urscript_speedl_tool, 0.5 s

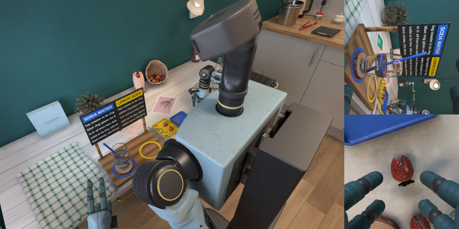R 130 770 954, -16 98 -8, -41 1 91, 39, tips 19 -27 131, 19 28 131, -19 28 131, -19 -28 131. L -270 657 353, -29 7 96, 3 -100 8, 112, tips 19 66 131, 19 -66 131, -19 -66 131, -19 66 131. Base. Camera 823, -3 65 76, 100 4 0

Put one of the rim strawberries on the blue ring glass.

speedl(in_tool([-0.005, 0.001, 0.038, -0.01, 0.00, 0.01]), a=5) # right
rq_move(166) # right
set_thumb([0.000, 0.000, 0.000]) # right
set_index([0.000, 0.000, 0.000]) # right
set_middle([0.000, 0.000, 0.000]) # right
set_ring([0.000, 0.000, 0.000]) # right
speedl(in_tool([0.000, 0.000, 0.000, 0.00, 0.00, 0.00]), a=5) # left
rq_move(0) # left
set_thumb([0.000, 0.000, 0.000]) # left
set_index([0.000, 0.000, 0.000]) # left
set_middle([0.000, 0.000, 0.000]) # left
set_ring([0.000, 0.000, 0.000]) # left
set_base([0.000, 0.000, 0.000])
